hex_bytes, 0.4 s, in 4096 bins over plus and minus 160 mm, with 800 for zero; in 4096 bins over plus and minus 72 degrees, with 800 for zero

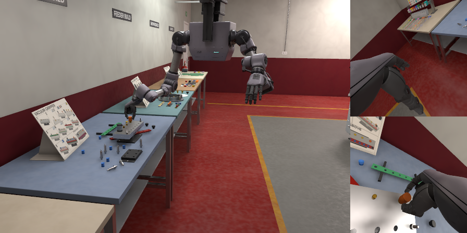R -305 499 1964, 1 100 0, -84 0 55, 15, tips 14 25 124, 22 67 126, 5 44 67, -12 42 60, -27 38 54. L 397 279 1500, 0 100 0, 41 0 91, 96, tips 15 12 123, 26 -105 124, 5 -106 125, -16 -106 122, -40 -102 103. Base. Camera 615, 0 24 97, 100 -1 0

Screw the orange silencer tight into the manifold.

81981B80580480128FD608008008008008008008008008338037EE8417F77FE829800800800800800800000800800800800800800800800800800800800800800800800800800
